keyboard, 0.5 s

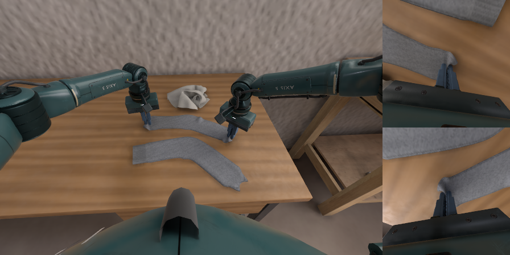R 151 477 411, 0 100 1, -78 -1 63, 4. L -177 477 480, 0 100 0, -97 0 -24, 3. Base. Head -3 47. Camera 1291, 0 73 68, 100 0 0

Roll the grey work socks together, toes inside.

R> r31 s6 z2 L> a1 r27 s7 x3
